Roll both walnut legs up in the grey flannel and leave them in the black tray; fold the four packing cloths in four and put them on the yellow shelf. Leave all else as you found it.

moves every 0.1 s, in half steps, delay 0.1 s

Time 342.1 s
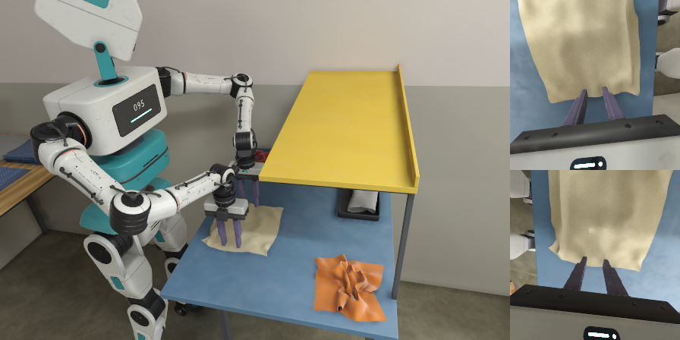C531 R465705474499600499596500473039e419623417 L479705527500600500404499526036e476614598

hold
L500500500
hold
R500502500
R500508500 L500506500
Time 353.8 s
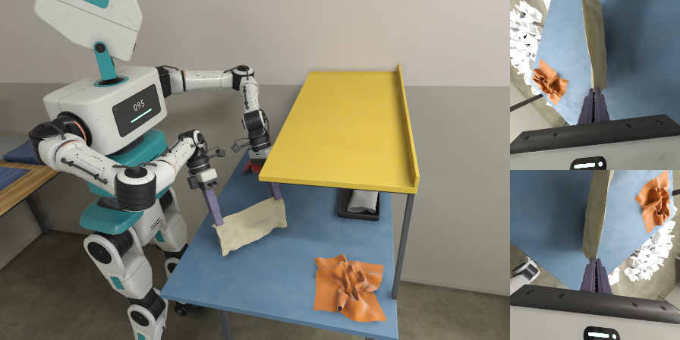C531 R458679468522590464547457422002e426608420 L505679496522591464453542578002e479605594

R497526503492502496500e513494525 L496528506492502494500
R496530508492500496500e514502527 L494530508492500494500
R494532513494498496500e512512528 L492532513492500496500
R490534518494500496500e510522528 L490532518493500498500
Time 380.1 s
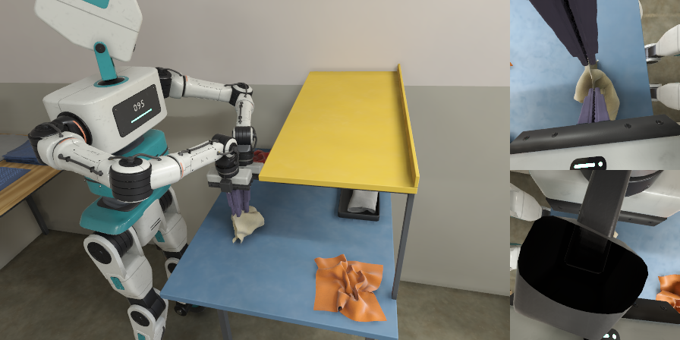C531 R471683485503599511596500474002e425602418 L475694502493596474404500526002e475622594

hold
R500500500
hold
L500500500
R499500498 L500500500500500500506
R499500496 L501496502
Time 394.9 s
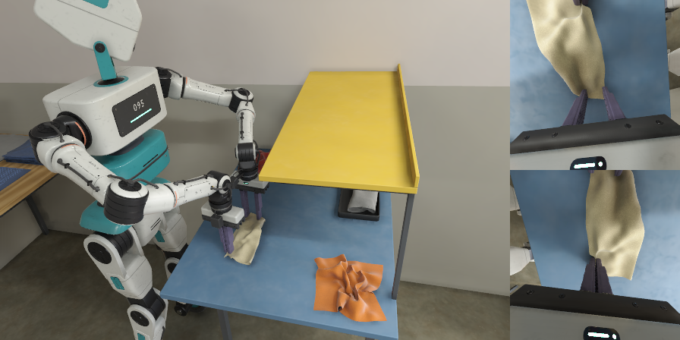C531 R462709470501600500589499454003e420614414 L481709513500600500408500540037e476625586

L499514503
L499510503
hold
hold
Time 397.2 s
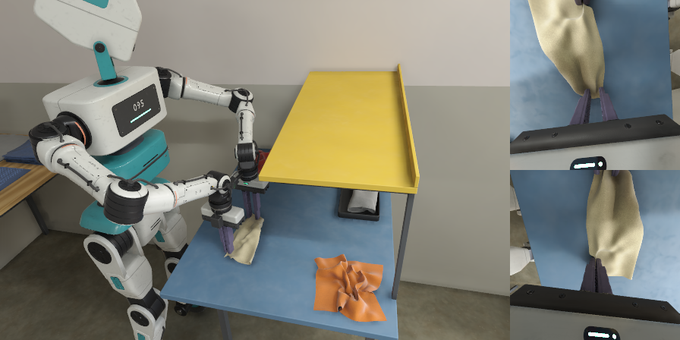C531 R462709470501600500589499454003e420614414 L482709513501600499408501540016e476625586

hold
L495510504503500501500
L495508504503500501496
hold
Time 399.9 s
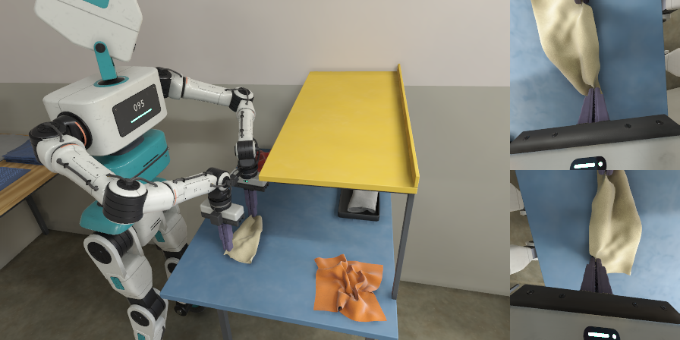C531 R462706470500600500589500455003e420612413 L481706513500600500408500540002e476623587

R507432502501492497500 L500432513497496499500
R509426501501490497500 L501428515497496499500
R509428501501492497500e497458491 L503428514497498499500
R511430500501492496500e497458492 L507428514497496497500
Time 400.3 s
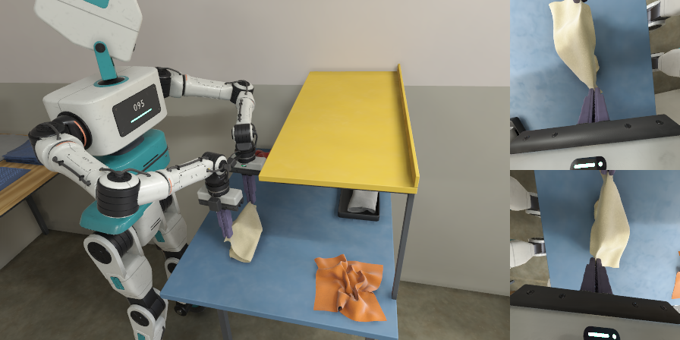C531 R463692471503600501592498461003e419605411 L481693515501600497407502537002e477618592

R513432502499494492500e499462496 L510430516496494495500
R516432503499494490500e499462496 L510432518495494493500
R518430502497494491500 L514432521497494491500
R520432502497494491500 L515432520497494491500
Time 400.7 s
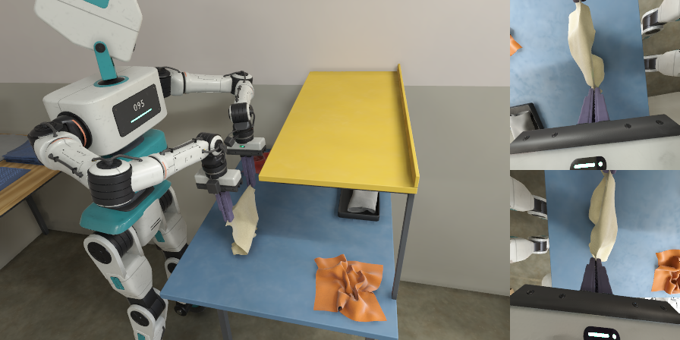C531 R466677472508600502594493466003e418596409 L483677518505600493406507535002e477611598

R522436501498496488500 L517434519496496489500
R523440498497496486500 L519440517495496487500
R522444497494496483500 L520444514494494483500e493470523
R526450495492496477500 L524448513493494479500
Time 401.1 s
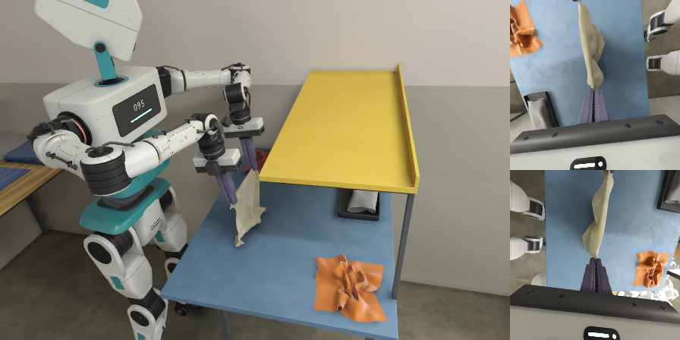C531 R471660473518598503594483470003e418589409 L486661521514598488406517531002e476605604

R527452493491498475500 L525452512493496475500
R526458491491498475500 L527458510496496476500
R525466491493498479500 L526466508497496478500
R520476491494500483500 L522476507497496484500
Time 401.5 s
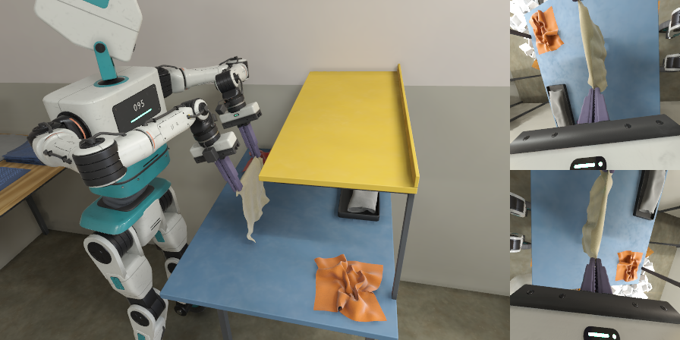C531 R477650474535594499590466475003e416584408 L490650522530594482410534526002e474600608

R514484491494500489500 L515484507498496488500
R507494491e498488501 L509492507
R503500490497502499500
hold
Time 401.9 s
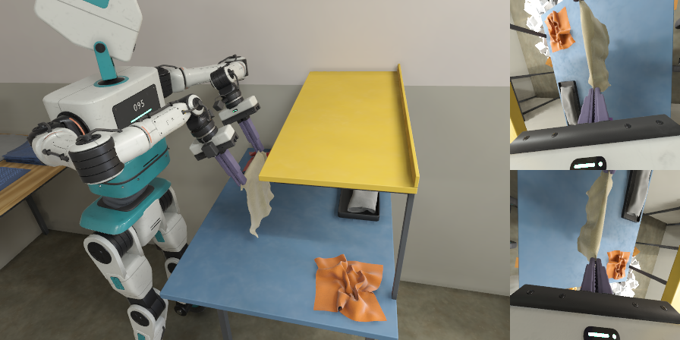C531 R480645474543590498588458477003e416582408 L493646522539590480413543524002e474599609

hold
hold
hold
hold
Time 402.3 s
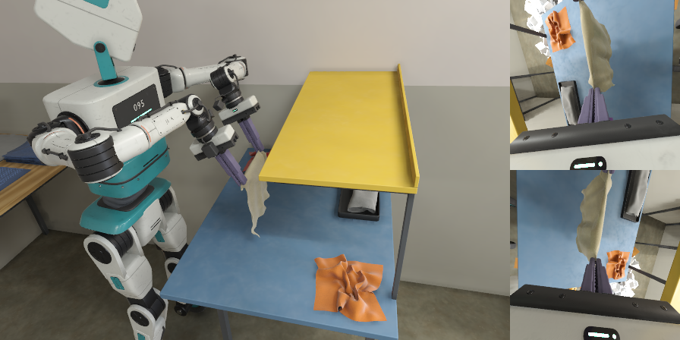C531 R480645474544590498587457476003e416581408 L493646522539590480413543524002e474599609

hold
hold
hold
hold
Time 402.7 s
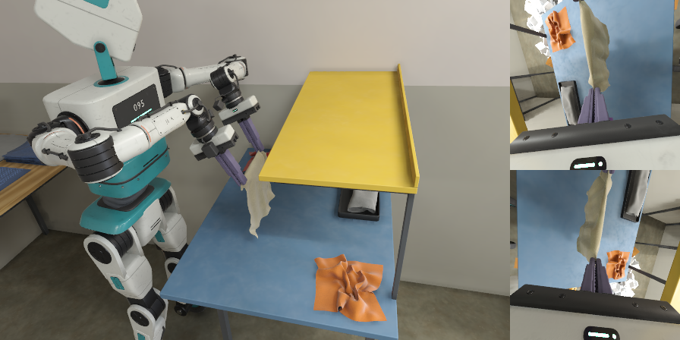C531 R480645474544590498587457476003e416581408 L493646522539590480413543524002e474599609

hold
hold
hold
hold
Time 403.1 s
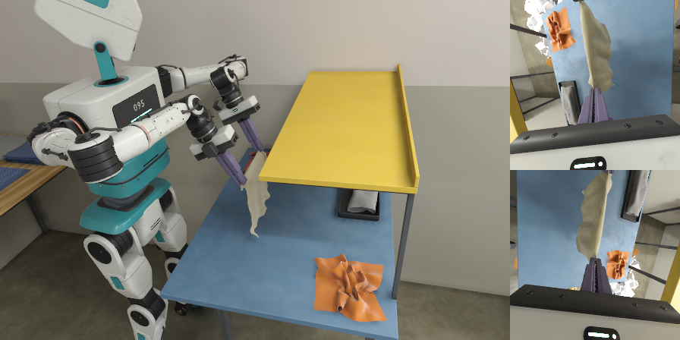C531 R480645474544590498587457476003e416581408 L493646522539590480413543524002e474599609

hold
hold
hold
hold
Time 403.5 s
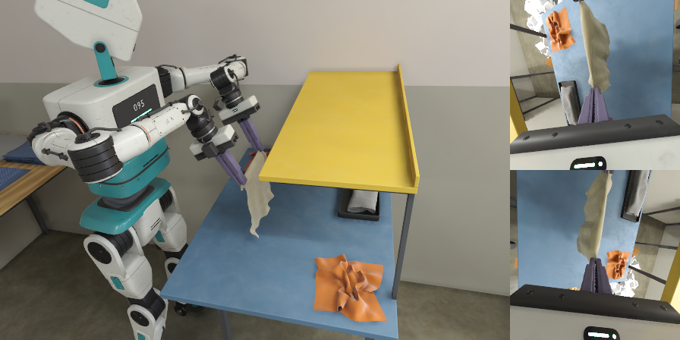C531 R480645474544590498587457476003e416581408 L493646522539590480413543524002e474599609

hold
hold
hold
R502504489 L506502506
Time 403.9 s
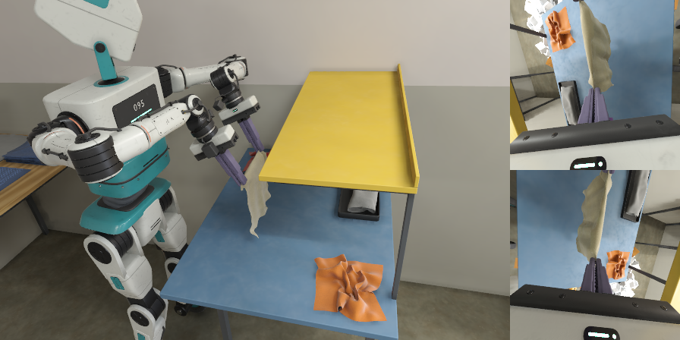C531 R480645474544590498587457476003e416581408 L493646522539590480413543524002e474599609

R516506486494502496500 L522504501501500496500
R534510482493502492500 L539508497500500489500
R552514478493504486500 L557512493498498484500
R563516474492504482500 L566516488497498480500
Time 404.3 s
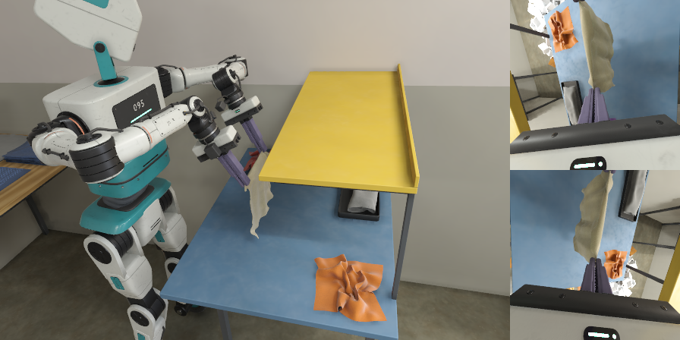C531 R484646473547588497586454477003e416582409 L497646521542588479415546524002e474600609

R561522474490502478500 L564518488496498476500
R553524477491502475500 L556522491495498474500
R536526483493504479500 L539524497497498478500
R519530487492504484500 L523528500497498484500
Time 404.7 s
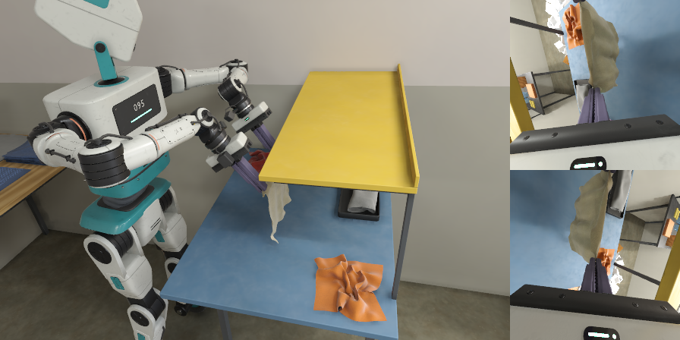C531 R496650469560580493578440479003e418586410 L509650517555580475423560522002e474604609

R503536490495502493500 L508534504500498494500
R492542494499502504500e503512501 L494540508503498503500
R483546495502502512500 L487546511505498509500e498506501
R478548499501502515500 L481548513507498513500
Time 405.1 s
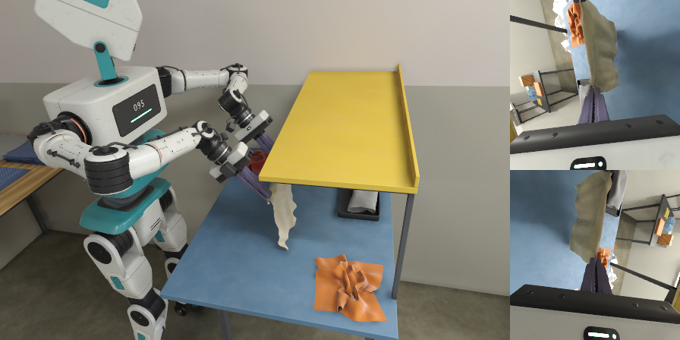C531 R498655469565576491574435480003e419590410 L511655517559576474426564521002e473608609

R468554500502504516500 L472552516507498514500
R458556502502504518500 L464556517507498519500
R449558505501502521500 L454556520507496521500
R443558507502502523500 L448558520509496520500
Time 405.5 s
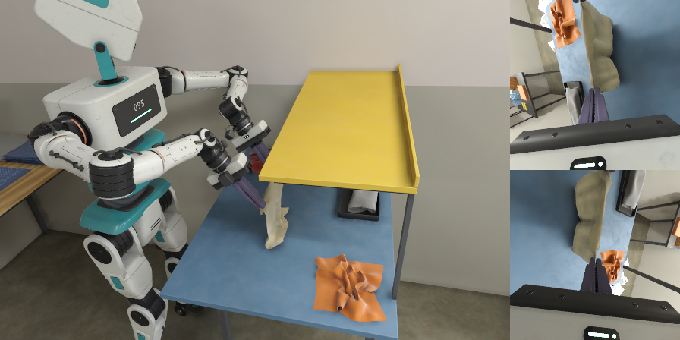C531 R492667470555583493581445478003e420594411 L505667519550584477419555523002e472610609

R439560508502504523500 L444560522511498519500
R441560508503504522500 L444558522509498520500
R441560508503502522500e501520504 L444558522509498520500
R443558507502502523500 L447558523509500520500
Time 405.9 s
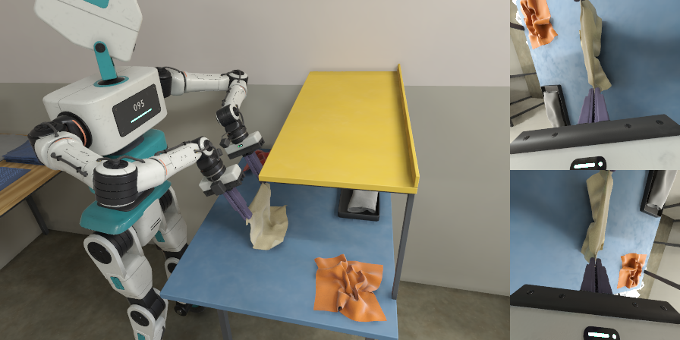C531 R480679474541591496588459476003e420599411 L493679522538591482412541524002e472613609

R444560509502502523500 L447558523509500520500
R444560509502502523500 L447560523509498520500
R441560508502502523500 L446558521509498520500
R443556507503500522500 L448556520509498520500e498514494
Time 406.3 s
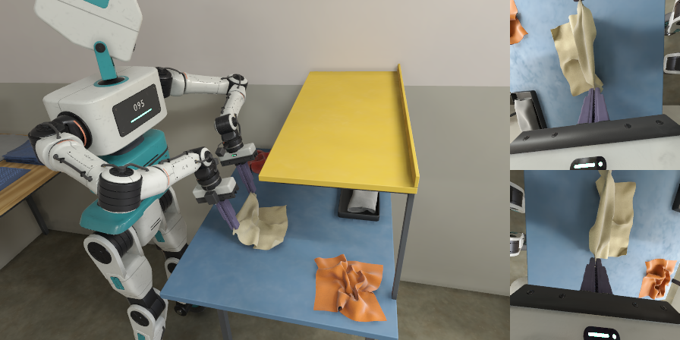C531 R469689477529596498592472475003e420604412 L482689525526596486408529526002e470618609

R448550508503500520500 L452550519509500520500
R453544506501502521500 L458542519509500520500
R457538504500502519500 L462538518510498516500
R463534502499502515500 L465534516508498512500
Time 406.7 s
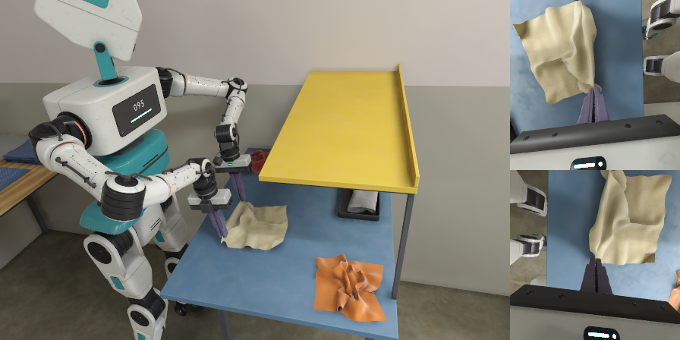C531 R457701480513599502596488474003e420610413 L471700528510599491404512527002e470621608

R466528501498500513500 L471528514508500510500
R472522499498500511500 L475522513506500511500
R480516498499500509500 L482516510505500509500
R486512496498500507500 L491510510506500504500
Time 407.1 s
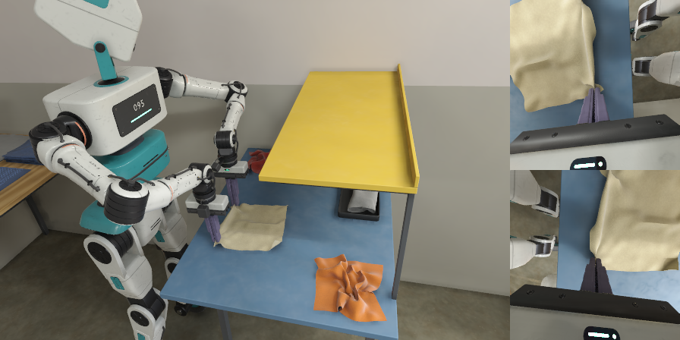C531 R451705481504600503596496474003e420614414 L465706530503600495404504527002e469624607

L496506508505500502500
R496506495
hold
hold
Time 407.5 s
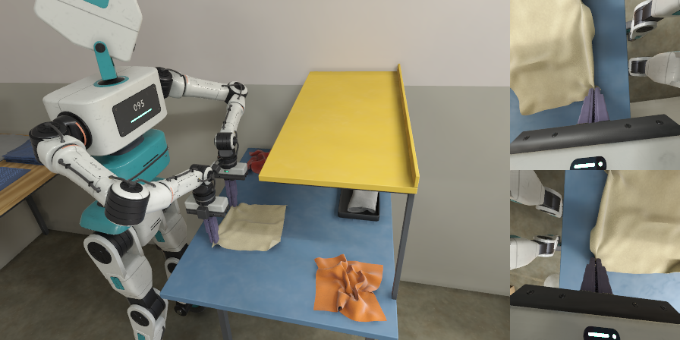C531 R449707482501600503597499474003e420615415 L463707530499600496404500527002e470624606

R500500500500500500500 L500500500500500500500
hold
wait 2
R500500500500500500500 L500500500500500500500
hold
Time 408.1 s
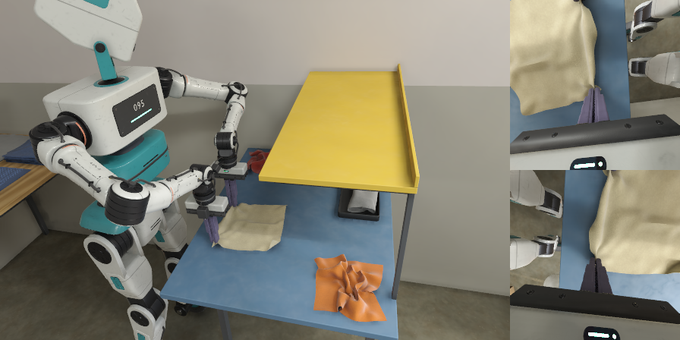C531 R449707482502600503597499474003e420615415 L463707530499600496404501527002e470624606

hold
hold
R499502498500500500534 L501502502500500500534
R497504497498500501500 L499504504503500501500
R495506493497502503500 L499506509
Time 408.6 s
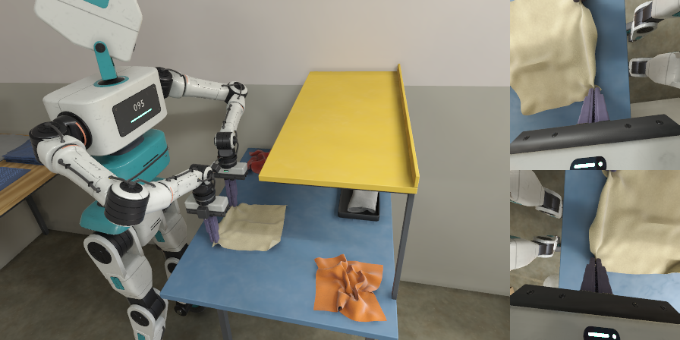C531 R450707482502600504597499474003e420615415 L463707530500600496404501527002e469624606

R495504493497502503500 L501504508
L499502504502500499500
L500500500
hold
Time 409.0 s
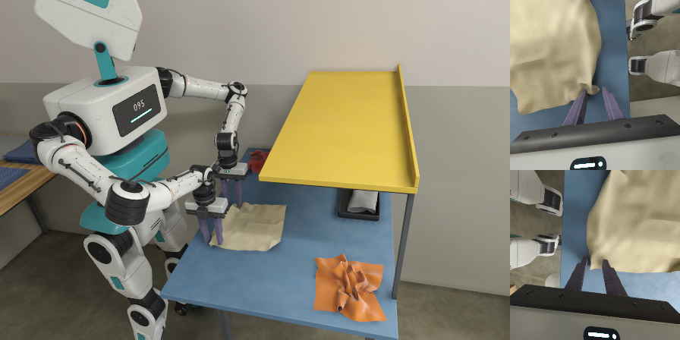C531 R449707481500600502596500473037e420615415 L463707531499600497404500527036e469624606

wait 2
R501500502
L498500501
hold
R498500501
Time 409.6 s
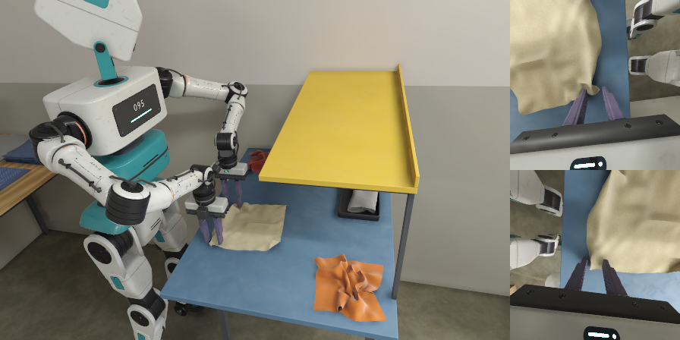C531 R449707481501600502596500473037e420615415 L463707531500600498404500527036e469624606

hold
hold
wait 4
R500492500 L500492500
R502482499500500500504 L500482500501500502504
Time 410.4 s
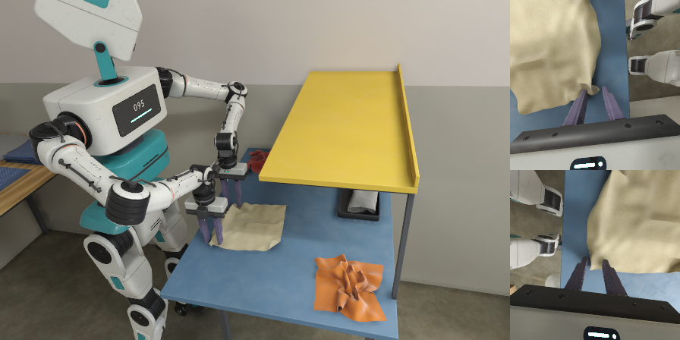C531 R449707482501600502596500473037e420615415 L462707531499600498404500527036e469624606

R504470499498500501500 L504470499503500501500
R505460496 L508460499
R511460496498500501500 L512460498502500499500
R520464491 L522466497
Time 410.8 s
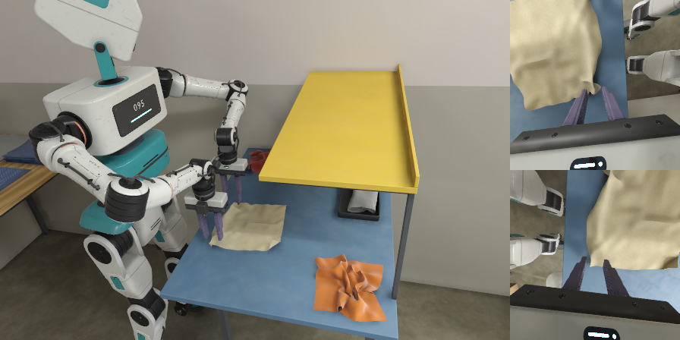C531 R449701481500600501596500473041e421612414 L463701531499600499404499527036e470622606

R533470486499500503500 L536470494502500499500
R550474478 L552472492
R557478476498500501500 L562476491502500499500
R562480476 L566480490502500499500
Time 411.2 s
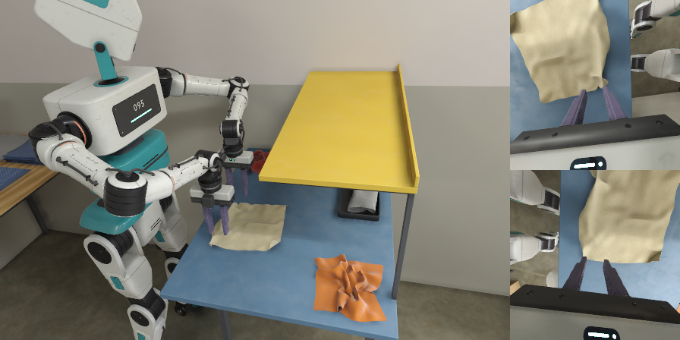C531 R456694478499600500596501473041e422608414 L471694530500600500404500527040e472618605

R554484479 L557486493
R540490482498500501500e510486511 L543492496
R524496490e507490508 L527496497
R511498496 L512498498
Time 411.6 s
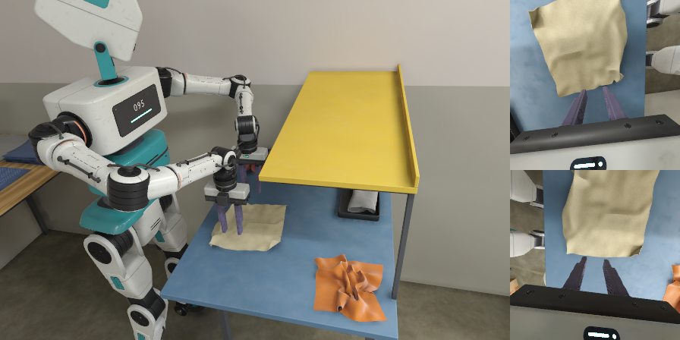C531 R468691473499600499596501473041e424605416 L483691528499600501404499527040e474616602

hold
R500500500
hold
R500506500 L498506501
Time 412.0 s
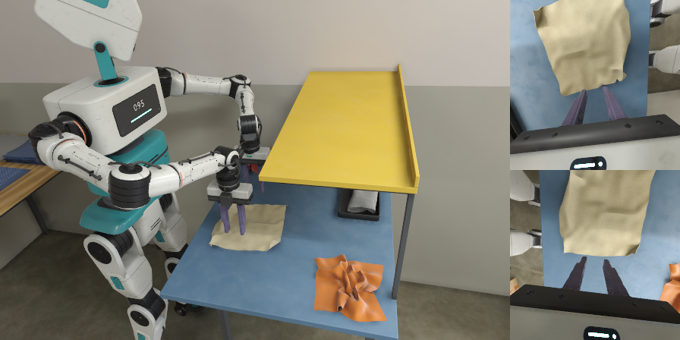C531 R469691473499600499596501473041e424605417 L484691528500600501404500527040e474616602

R503514501499498498500 L497514499500498500500
R507524502499496498500 L497522497500496500500
R510532503502494499500 L497530497500494500500
R510538505502492499500 L497538497500492500500
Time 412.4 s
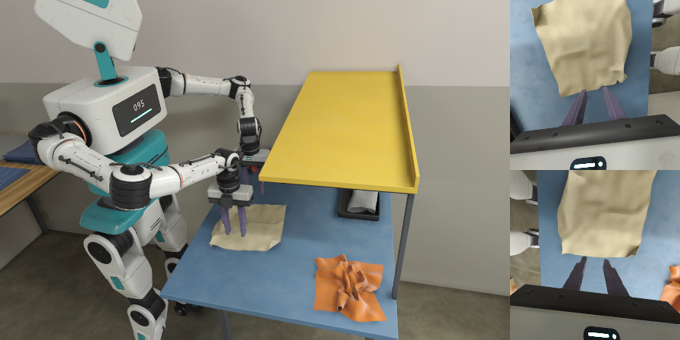C531 R470693473500600498597500475041e424606418 L484693528500600501403500525040e474617601

R512540504502492499500 L497542497499492498500
R512540504499494498500 L495542498500492500500e498512494
R510538503499494498500 L495536498500494500500
R508530504502494499500 L497528497499496498500
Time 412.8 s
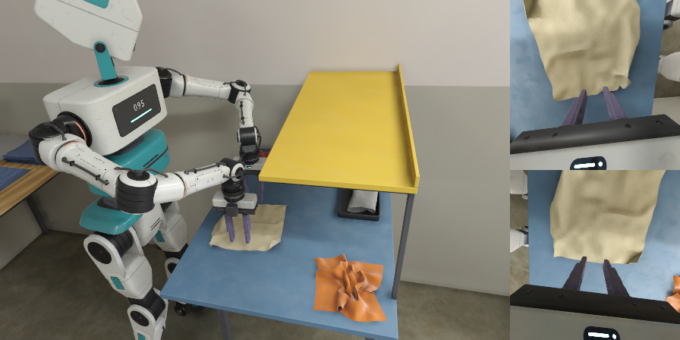C531 R472702474500600499598500480041e425611421 L483702527500600501402500519040e473621600

R507520502502496499500 L497522497499496498500
R504512501 L499512498
hold
hold
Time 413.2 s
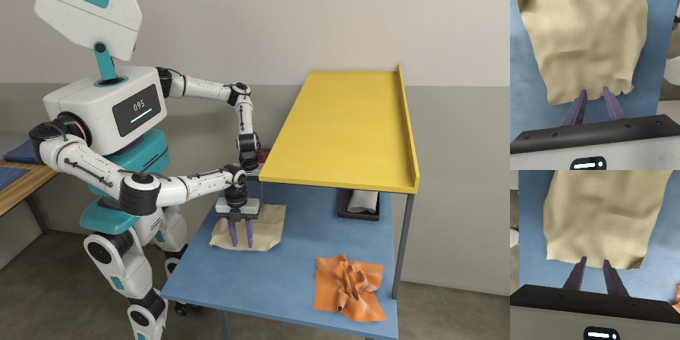C531 R474707474500600500599500483041e426614422 L483707527501600501401501517040e473623599

hold
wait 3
L500498500
hold
hold
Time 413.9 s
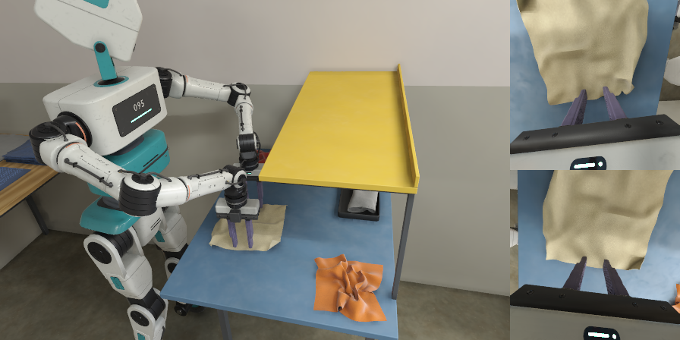C531 R474707474500600500599500483041e425614422 L483707527501600500401501517040e473623599

hold
R500504500 L500506500
R500512500 L500514500
R500516500 L500518500
R500516500 L500516500
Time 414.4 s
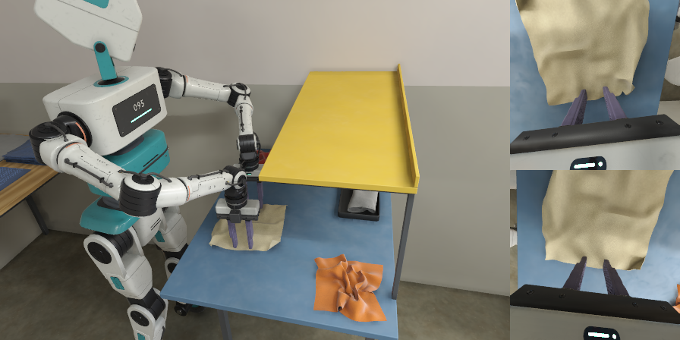C531 R474708474500600500598500483041e425615423 L483708527501600500401501517040e473623599

R500514500500500500497 L500516500
R500514500500500500496 L500514500
R500512500500500500509 L500512500
R500510500 L500508500
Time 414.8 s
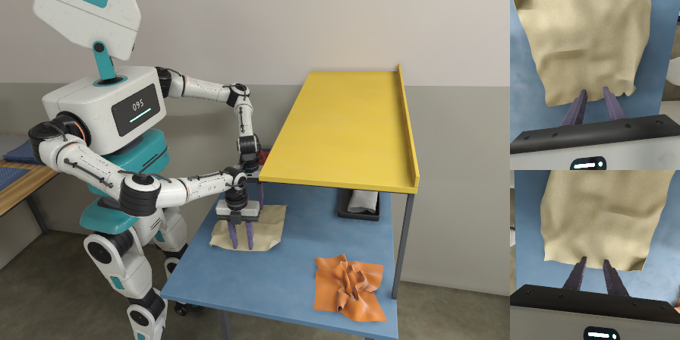C531 R474709474500600500599500483040e426616423 L483709527501600500401500517040e473624599

R500508500
R498508501500500500496 L500508500500500500495
hold
L500506500
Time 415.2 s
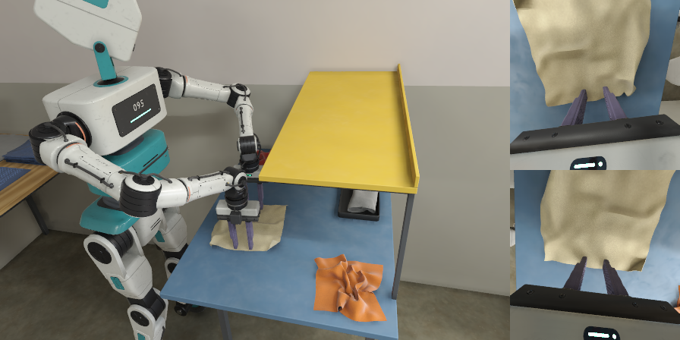C531 R474709474500600500599500483039e426616423 L483709527500600501401500517040e473624599

hold
R500510500500500500495 L501506502500500500496
L501508502
R499508498 L501508502500500500497
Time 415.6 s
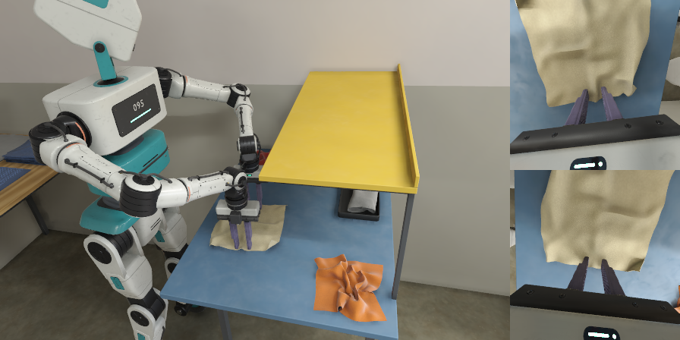C531 R474709475500600500599500483031e426616423 L483709527500600501401500517031e473624599

hold
R499510498500500500495
L501508502500500500497
hold
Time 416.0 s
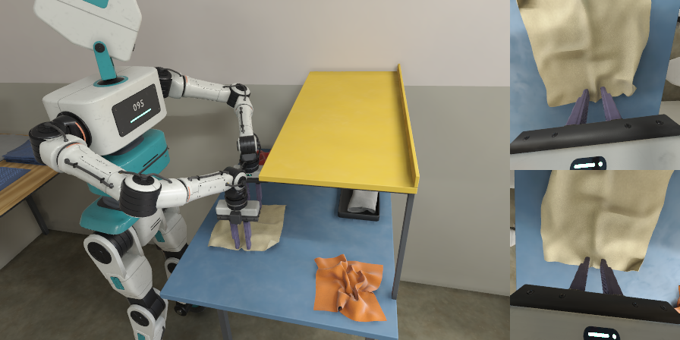C531 R474709475500600500599500483026e425616423 L483709527500600500401500517026e473624599

hold
R499510498500500500495 L501508502500500500496
hold
L501508502500500500497
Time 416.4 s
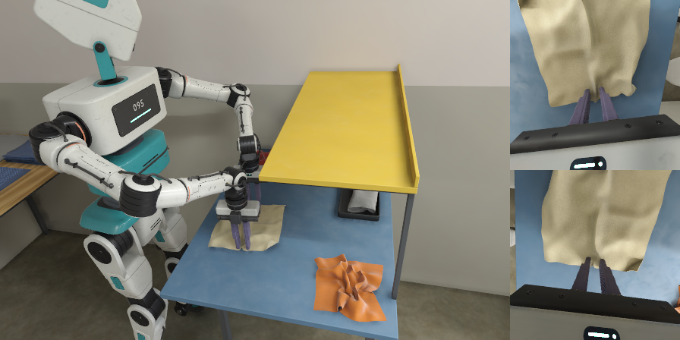C531 R474709475500600500599500483022e425616423 L483709527500600500401500517022e473624599

hold
R499510498500500500495 L501508502500500500497
hold
R500510500500500500495 L501508502500500500495
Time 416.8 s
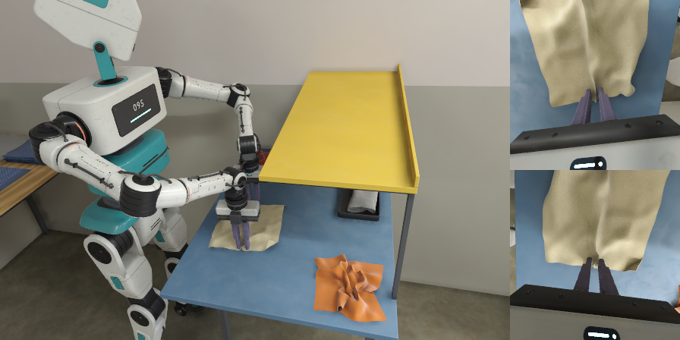C531 R474709475500600500599500483017e425616423 L483709527501600500401501517017e473624599

hold
R499510498500500500488 L501508502500500500488
hold
R499510498
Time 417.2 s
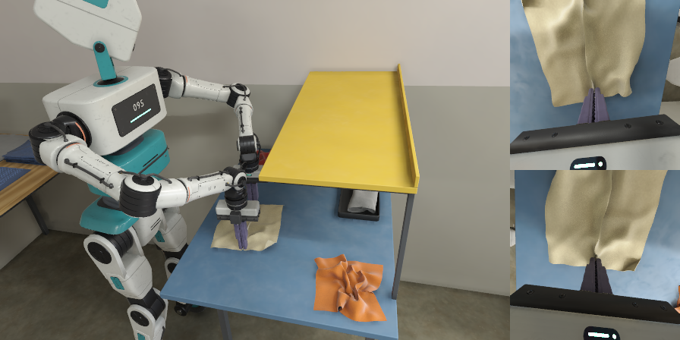C531 R474709475501600500599499483002e425616423 L483709527501600500401501517002e473624599

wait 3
R499508498
R499506498 L501506502
R499504498 L501502502
R499500498 L501498502
R499492498 L501492502
R500482500499502498500 L500482500500502500500
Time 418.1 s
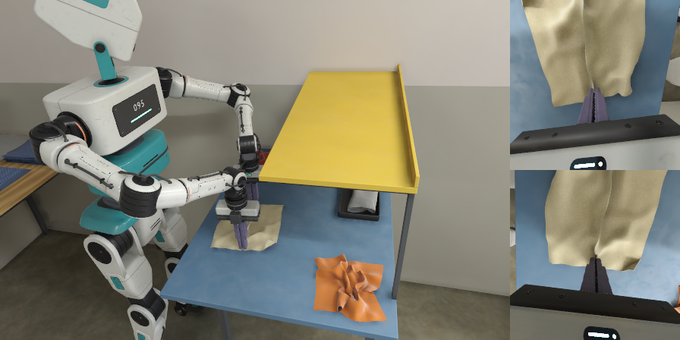C531 R474709474501600500599499483002e425616422 L483709527501600500401501517002e473624599

R497466499499506498500 L503464497502506499500
R495450498499510498500 L509450495501510497500
R492442496499510498500 L512442492499510498500
R490438495497510497500 L514440491499512498500
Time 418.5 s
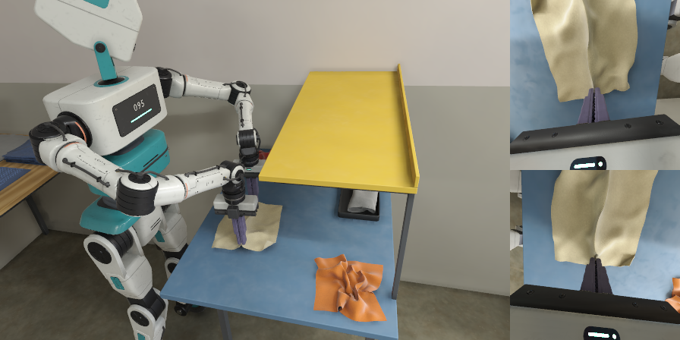C531 R473702474502600500598498479002e425612420 L484701526502600500402502521002e474621600

R488444496496516495500 L517444488498516494500
R486450496495522491500e495466485 L518450485496520489500
R485454493494524489500e495464487 L521454480493524487500
R482456491494524489500e493470486 L523454475493524487500
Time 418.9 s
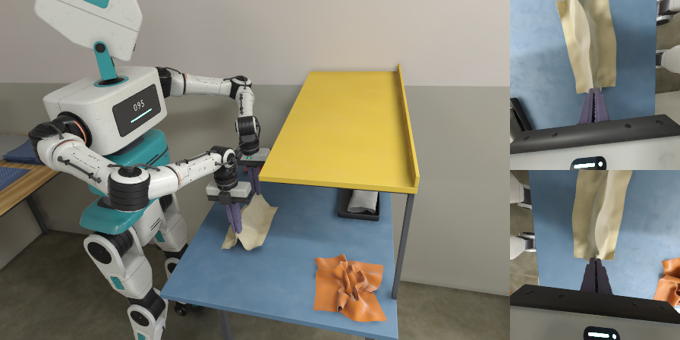C531 R471689473507600497594492468002e423605416 L487689524506600498405507532002e475616600

R482458491493524487500 L526458472493524487500
R482460491493524487500 L527460469493526487500
R483468493493524487500 L529466467493526487500
R486476490493526487500 L530474464493524486500
